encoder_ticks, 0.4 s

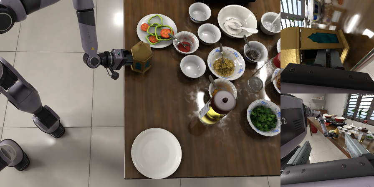R joints 37 29 -10 106 -56 87 -58, 373 -116 1137, -26 96 -7, 93 27 24, 94. L joints 11 81 -66 107 -15 -78 -134, 333 601 798, 50 78 -37, -20 -32 -93, 14. Torso joints 377. Camera 689 156 1825, -21 31 -93, 72 69 6
2472,2373,1931,3259,1409,3034,1384,94,2173,2968,1296,3262,1880,1163,523,14,377

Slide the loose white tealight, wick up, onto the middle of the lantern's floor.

2472,2373,1931,3259,1409,3034,1384,94,2174,2968,1297,3260,1882,1166,521,29,377
